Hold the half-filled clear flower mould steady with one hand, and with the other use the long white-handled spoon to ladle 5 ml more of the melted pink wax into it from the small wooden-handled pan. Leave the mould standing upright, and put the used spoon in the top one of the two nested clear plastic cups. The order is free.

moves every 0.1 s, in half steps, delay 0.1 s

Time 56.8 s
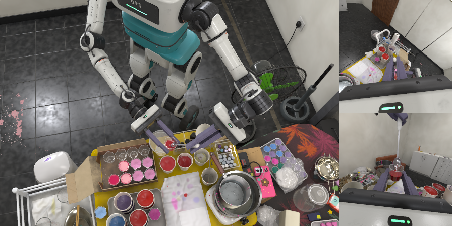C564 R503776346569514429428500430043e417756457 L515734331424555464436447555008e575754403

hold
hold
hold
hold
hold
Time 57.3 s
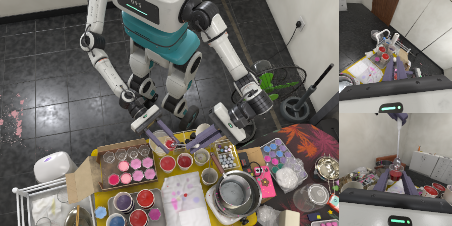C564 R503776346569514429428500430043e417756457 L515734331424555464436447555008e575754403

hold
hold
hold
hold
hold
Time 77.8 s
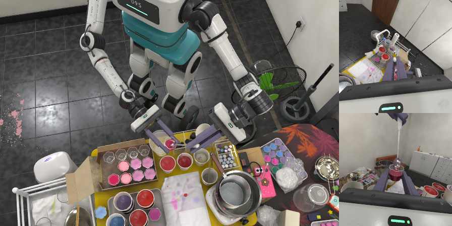C564 R503776346569514429428500430043e417756457 L515734331424554464436447556008e575755403

hold
hold
hold
hold
hold
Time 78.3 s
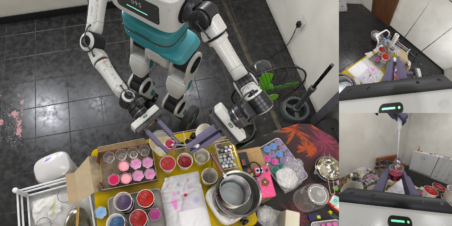C564 R503776346569514429428500430043e417756457 L515734331424554464436447556008e575755403

hold
hold
hold
hold
hold
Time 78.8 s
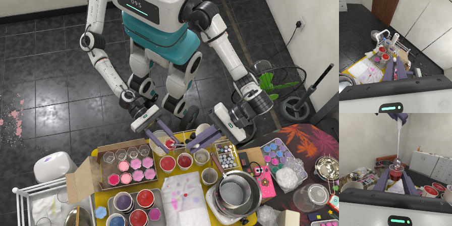C564 R503776346569514429428500430043e417756457 L515734331424554464436447556008e575755403

hold
hold
hold
hold
hold
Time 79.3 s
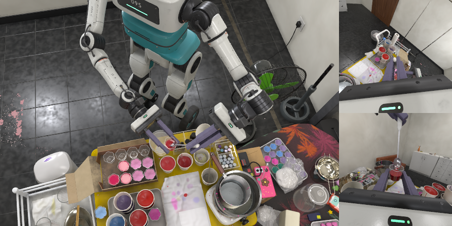C564 R503776346569514429428500430043e417756457 L515734331424554464436447556008e575755403

hold
hold
hold
hold
hold
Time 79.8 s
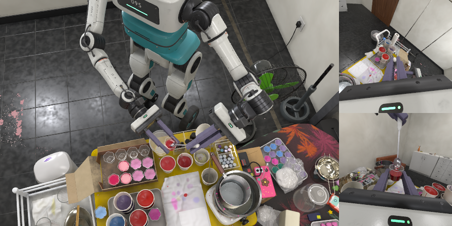C564 R503776346569514429428500430043e417756457 L515734331424554464436447556008e575755403

hold
hold
hold
hold
hold
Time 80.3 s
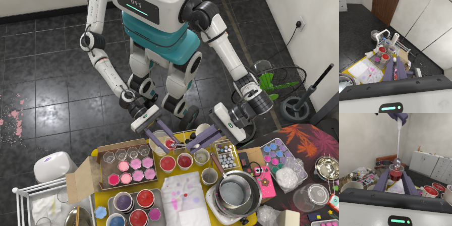C564 R503776346569514429428500430043e417756457 L515734331424554464436447556008e575755403

hold
hold
hold
hold
hold
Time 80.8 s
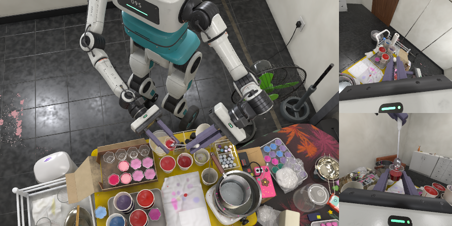C564 R503776346569514429428500430043e417756457 L515734331424554464436447556008e575755403

hold
hold
hold
hold
hold
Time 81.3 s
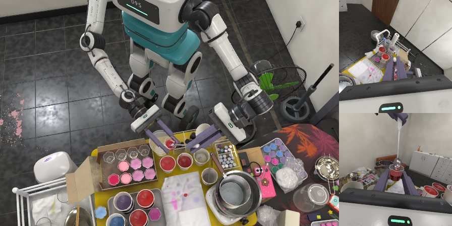C564 R503776346569514429428500430043e417756457 L515734331424554464436447556008e575755403

hold
hold
hold
hold
hold
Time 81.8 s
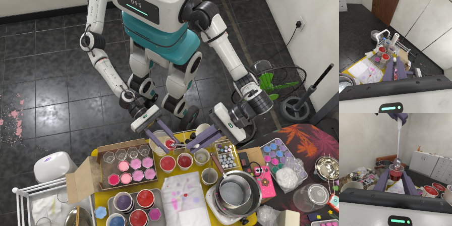C564 R503776346569514429428500430043e417756457 L515734331424554464436447556008e575755403

hold
hold
hold
hold
hold
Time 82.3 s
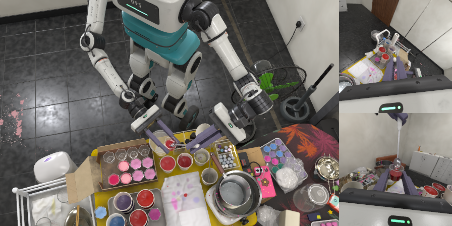C564 R503776346569514429428500430043e417756457 L515734331424554464436447556008e575755403

hold
hold
hold
hold
hold
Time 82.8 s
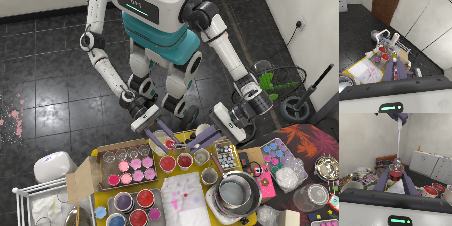C564 R503776346569514429428500430043e417756457 L515734331424554464436447556008e575755403

hold
hold
hold
hold
hold
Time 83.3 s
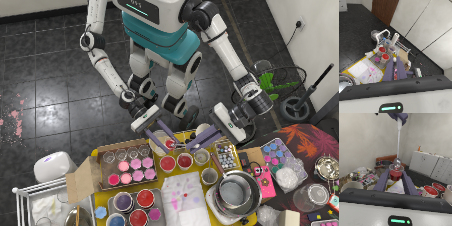C564 R503776346569514429428500430043e417756457 L515734331424554464436447556008e575755403

hold
hold
hold
hold
L504478498503500501500
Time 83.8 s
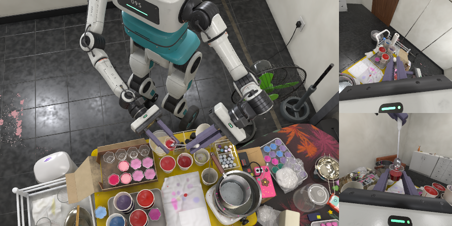C564 R503776346569514429428500430043e417756457 L515734331424554464436447556008e575755403

L516458493504496505500
L564468476503478507500
L613488458504458509500
L643510452505448506500e512522527
L650530448504442505500e504532529
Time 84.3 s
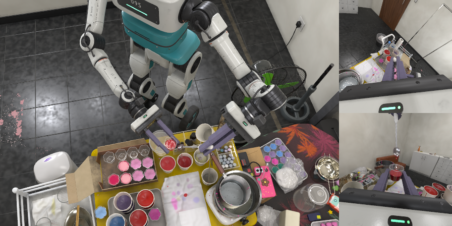C564 R503776346569514429428500430043e417756457 L533728324430551450429442539008e578753405

L650554448503436501500e499542538
L646572450500434496500e495548544
L632588456500436491500e487552545
L609598464501442488500
L564602476501460488500
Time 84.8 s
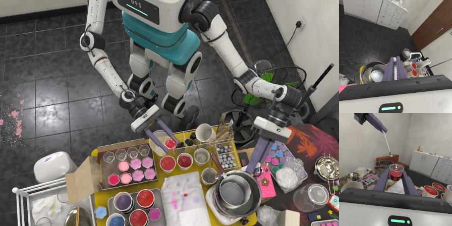C564 R503776346569514429428500430043e417756457 L571747311470553421418443493008e576766416

L522604486501480488500
L496600491501492488500
L484592494501496488500
L483576497500498491500e474528525
L491558500499500498500e478522519
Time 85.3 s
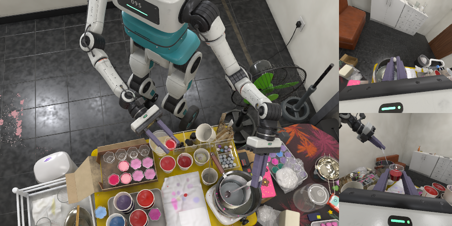C564 R503776346569514429428500430043e417756457 L574773308487556418415452480008e569776426

L520554506495502524500e483518521
L550552513490502555500
L564538515482500578500
L566524516479498590500
L551516512480498588500e493490466
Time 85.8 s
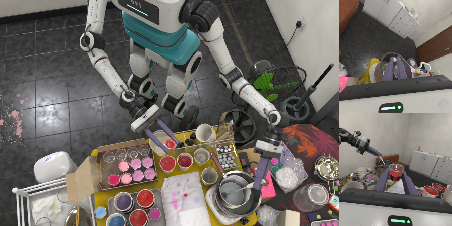C564 R503776346569514429428500431043e417756457 L587787311462531413453412489008e566779428

L528516505481498579500e492486458
L516520502483500574500e502480460
L508474503490502551500e503488477
L496410502497504519500e497500499
L455388503502524499500e509490496
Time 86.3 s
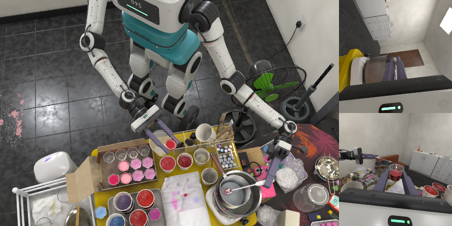C564 R503776346569514429428500430043e417756457 L591783312454496411506400502008e566775420

L403406504502548495500e527468473
L371434505499564494500e524454452
L354454511499570494500e512446440
L346470518499568494500e497450435
L345484521497564493500e480454436
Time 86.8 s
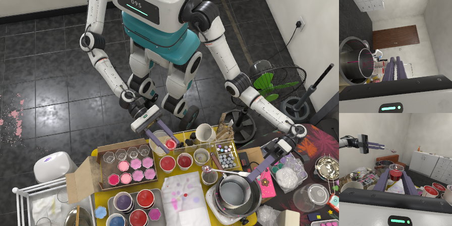C564 R503776346569514429428500431043e417756457 L556762314413500450500400500008e569764408

L356486521492556488500
L376476521486548478500e484466459
L411462522476532465500e509480490
L453448521464512455500
L467440528458502451500
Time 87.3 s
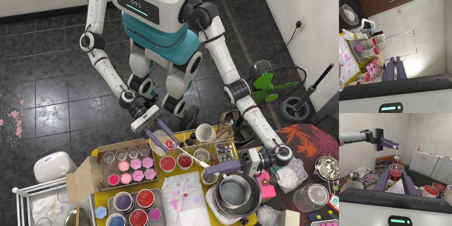C564 R503776346569514429428500430043e417756457 L528754319403517482480403517008e568758401

L461438535456500450500
L455438537456500450500e519498513
L459442536459500453500e517488503
L467452530466502463500
L479466521476502476500
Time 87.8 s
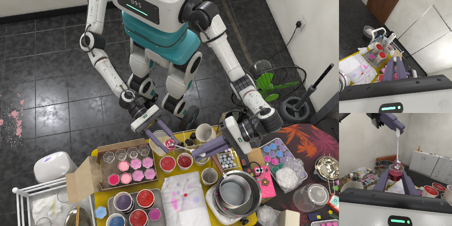C564 R503776346569514429428500430043e417756457 L518738329420550468441437550008e574756404

L487480510487502486500
hold
L498498501
hold
hold
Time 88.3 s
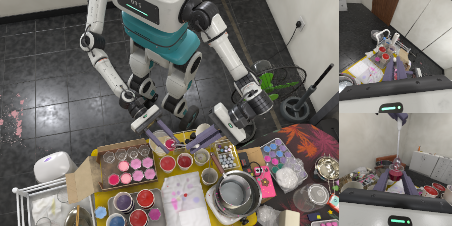C564 R503776346569514429428500430043e417756457 L515734331424555464436447556008e575754403

hold
hold
hold
hold
hold
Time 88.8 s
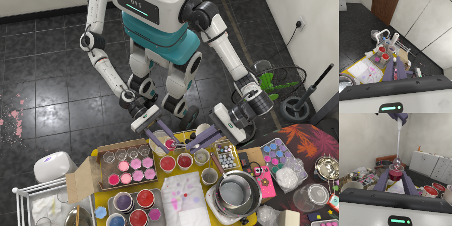C564 R503776346569514429428500430043e417756457 L515734331424555465436447556008e575754403

hold
hold
hold
hold
hold
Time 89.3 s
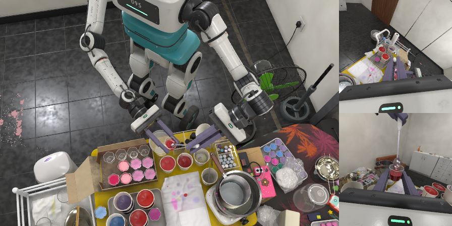C564 R503776346569514429428500430043e417756457 L515734331424555465436447556008e575754403

L504476498501498502500
L516458493502494505500
L564468476505478506500
L614488460506460508500
L643510452503448507500e510524526
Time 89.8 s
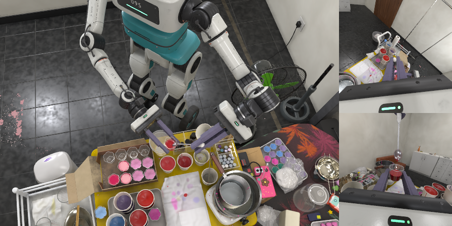C564 R503776346569514429428500430043e417756457 L525728327427553457432443546008e578751404

L652530447502440505500e502534530
L650554448503436501500e499542538
L644572451501434497500e495546542
L630588457500436491500e487552545
L609598464501444488500e480552544
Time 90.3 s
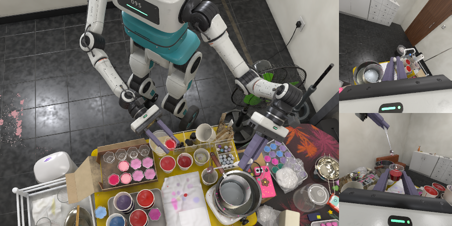C564 R503776346569514429428500430043e417756457 L568744312465553422419442497008e577763414

L566602475501462488500
L521604484501480487500
L494600492501490487500
L485592496502496490500
L483574497501500493500
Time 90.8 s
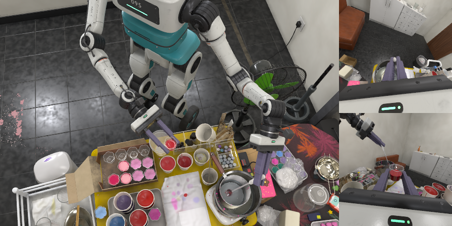C564 R503776346569514429428500430043e417756457 L576769308486556418416450480008e570775425

L491560500499500498500
L520554506495500524500
L549552511490500555500e481518517
L564538515482500578500e482510499
L566522514478500589500e491496480
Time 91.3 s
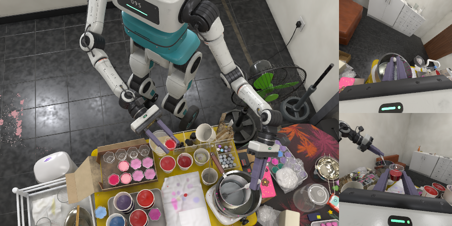C564 R503776346569514429428500431043e417756457 L583786310469541414438423485008e566779429

L551516512480498588500e497488469
L529518507481498581500e499486463
L517520503483500574500e504480461
L507474501489502549500e503488477
L496410500497504519500e497500499
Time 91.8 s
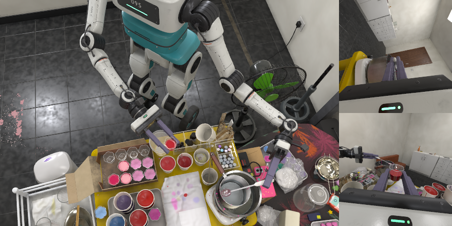C564 R503776346569514429428500430043e417756457 L591789312454498411502400501008e566775420

L455388503502524499500e509490496
L404406506502548495500e524468472
L372434507500564496500e524454452
L354454511499570494500e514446439
L345472517499568492500e497450435
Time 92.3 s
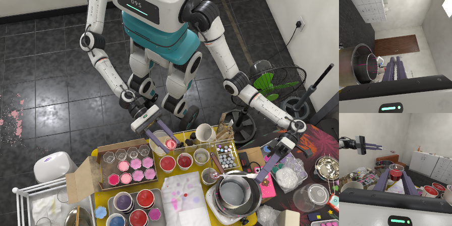C564 R503776346569514429428500431043e417756457 L565763313420499440502400500008e570767411

L345484521497564493500e480454436
L357484523492556488500
L376476521486548478500e484466459
L411462522476532465500e508480488
L453448521467512456500e524496514
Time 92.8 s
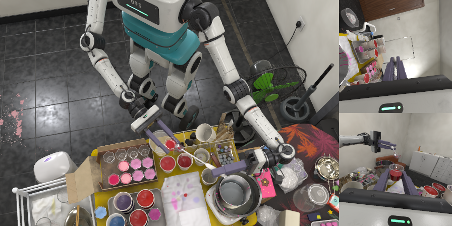C564 R503776346569514429428500430043e417756457 L531758318402509481489401510008e566758399

L467440528458502451500e526506523
L461438535455500448500e522506521
L455440537456500450500e519498513
L457442537458500455500e520488504
L467452530466502463500e519480498
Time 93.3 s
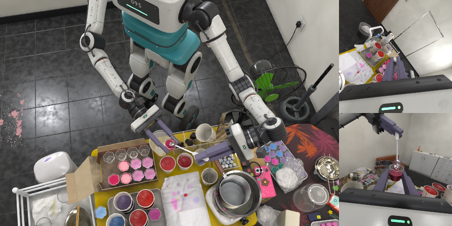C564 R503776346569514429428500430043e417756457 L520741327416546472446429545008e573757404

L479466521478502475500
L487480510487502486500
L495492504
L498496501498500501500
L500500500
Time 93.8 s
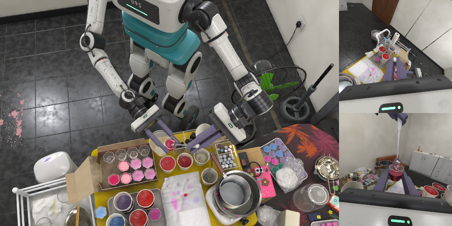C564 R503776346569514429428500430043e417756457 L515734331425555464435448556008e575754403

hold
hold
hold
hold
L503476497501500502500
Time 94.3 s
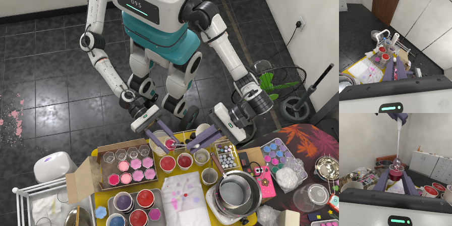C564 R503776346569514429428500430043e417756457 L515734331424554464436447556008e575754403

L516458491504496505500
L564468476505478506500
L614488460504458509500e514508518
L643510452503448507500e508524527
L650532448504442505500e506532532
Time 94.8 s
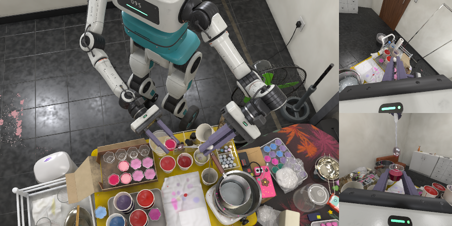C564 R503776346569514429428500431043e417756457 L537729323433551447427441535008e578753405

L651554450503436501500e502540539
L645570453501434497500e495548542
L630586457500436491500e487552543
L608600463501442488500
L565604473501460488500
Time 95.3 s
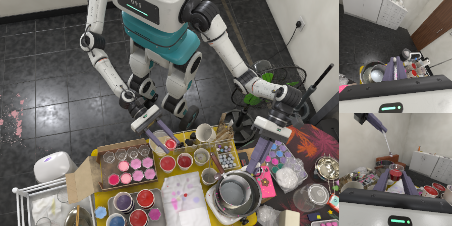C564 R503776346569514429428500430043e417756457 L574749310474553419418443488008e576766416

L522602486501480487500
L496600491501492487500
L484592494501496488500
L484576498503498492500
L491558500500500500500
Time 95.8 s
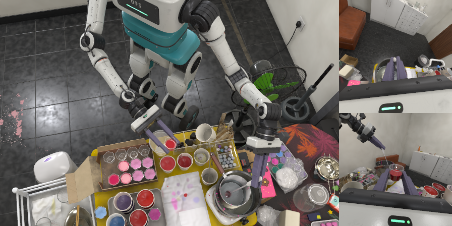C564 R503776346569514429428500430043e417756457 L574775308488556418415452480008e570776426

L520554504494502525500e479520521
L549552511489500553500e480518518
L564538515484500577500e486508504
L566522516479500590500e494496483
L551516512478498589500e497488469
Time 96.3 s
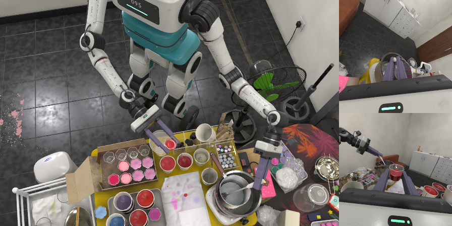C564 R503776346569514429428500431043e417756457 L585786310465537414445417487008e566779427

L529518507481498579500e497486464
L517520503484500573500e504480461
L507474501490502551500e503488477
L496410500497504519500e497500499
L455388503502524499500e508492494
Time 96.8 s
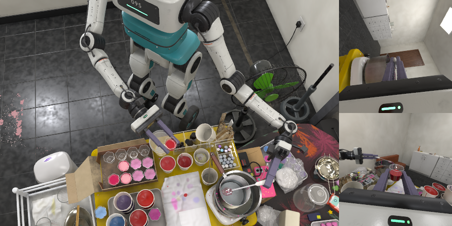C564 R503776346569514429428500430043e417756457 L591780312453496412505400502008e566775420

L404406506502548495500e524468472
L371434505499564494500e524452452
L354454511498570495500e512446440
L346472518499568494500e497452435
L345484521497564493500e480454436
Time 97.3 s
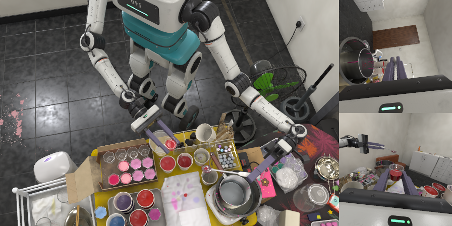C564 R503776346569514429428500431043e417756457 L556762314413500450500400500008e569764408

L357484523492556488500
L374476521486548478500e484466459
L411462522476532465500e510480489
L453448521466512454500
L468438527458502451500
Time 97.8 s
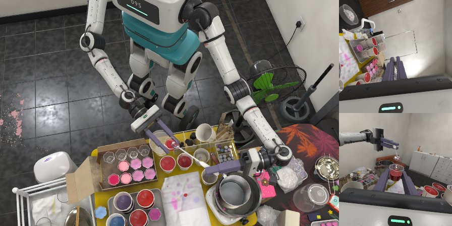C564 R503776346569514429428500430043e417756457 L528753320404521482476405520008e568758401

L461436535455500448500
L455440537456500450500e517500514
L457444537458502455500
L467452530466502463500
L478466519478500475500
